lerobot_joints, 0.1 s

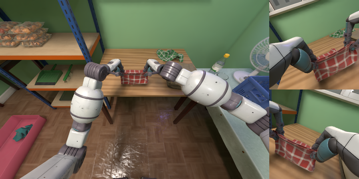R joints 72 47 -58 119 22 -57 66, 743 -80 908, 29 30 -91, 94 10 33, 0, tips 21 44 154, 30 63 155, 3 62 154. L joints 44 13 -12 119 19 -73 18, 744 93 909, 29 -29 -91, -94 10 -33, 0, tips 22 -45 154, 30 -62 155, 5 -57 152. Torso joints 437. Base. Head 0 52. Camera 212 0 1384, 62 0 -78, 0 -100 0
{"right_j1.pos": 72.2, "right_j2.pos": 47.2, "right_j3.pos": -57.7, "right_j4.pos": 118.7, "right_j5.pos": 22.0, "right_j6.pos": -56.9, "right_j7.pos": 66.4, "right_grip.pos": 0, "right_thumb_x.pos": 21.0, "right_thumb_y.pos": 44.4, "right_thumb_z.pos": 154.1, "right_index_x.pos": 29.7, "right_index_y.pos": 63.0, "right_index_z.pos": 155.0, "right_middle_x.pos": 3.4, "right_middle_y.pos": 62.4, "right_middle_z.pos": 154.2, "left_j1.pos": 44.4, "left_j2.pos": 13.2, "left_j3.pos": -12.2, "left_j4.pos": 118.9, "left_j5.pos": 19.3, "left_j6.pos": -73.1, "left_j7.pos": 18.4, "left_grip.pos": 0, "left_thumb_x.pos": 21.6, "left_thumb_y.pos": -44.5, "left_thumb_z.pos": 154.0, "left_index_x.pos": 30.0, "left_index_y.pos": -62.3, "left_index_z.pos": 154.9, "left_middle_x.pos": 5.4, "left_middle_y.pos": -57.3, "left_middle_z.pos": 152.5, "t1.pos": 436.6, "forward.pos": 0.0, "left.pos": 0.0, "turn_left.pos": 0.0, "pan.pos": 0.0, "tilt.pos": 51.7}

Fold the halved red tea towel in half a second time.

{"right_j1.pos": 76.0, "right_j2.pos": 45.7, "right_j3.pos": -58.1, "right_j4.pos": 115.0, "right_j5.pos": 30.7, "right_j6.pos": -59.4, "right_j7.pos": 63.2, "right_grip.pos": 0, "right_thumb_x.pos": 26.4, "right_thumb_y.pos": 84.3, "right_thumb_z.pos": 136.1, "right_index_x.pos": 28.3, "right_index_y.pos": 36.9, "right_index_z.pos": 142.3, "right_middle_x.pos": 6.4, "right_middle_y.pos": 51.5, "right_middle_z.pos": 148.0, "left_j1.pos": 49.0, "left_j2.pos": 12.8, "left_j3.pos": -12.1, "left_j4.pos": 114.9, "left_j5.pos": 21.7, "left_j6.pos": -79.4, "left_j7.pos": 19.4, "left_grip.pos": 0, "left_thumb_x.pos": 25.6, "left_thumb_y.pos": -82.9, "left_thumb_z.pos": 136.1, "left_index_x.pos": 28.1, "left_index_y.pos": -36.1, "left_index_z.pos": 142.0, "left_middle_x.pos": 6.8, "left_middle_y.pos": -50.2, "left_middle_z.pos": 148.3, "t1.pos": 436.6, "forward.pos": -0.1, "left.pos": 0.0, "turn_left.pos": 0.0, "pan.pos": 0.0, "tilt.pos": 51.6}
